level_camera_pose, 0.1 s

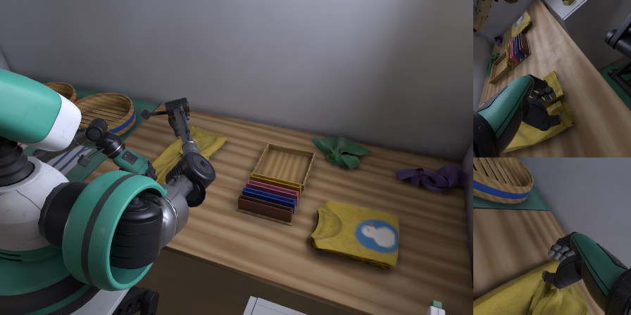R -247 792 1091, -3 99 13, -20 -13 97, 34, tips 15 22 124, 21 71 126, 4 71 125, -12 71 122, -28 74 109. L -330 794 790, -7 100 2, -95 -7 29, 34, tips 15 -22 124, 21 -71 125, 4 -72 125, -13 -72 122, -28 -74 109. Base. Camera 1680, -2 65 76, 100 3 0
R438698523497599513480487597034t500500500i500500500m500500500r500500500l500500500 L417698448493600502405493529034t500500500i500500500m500500500r500500500l500500500 B500500500

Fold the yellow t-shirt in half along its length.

R440692521497599513480487597034t500499500 L416693449496600501403496526034m499500500
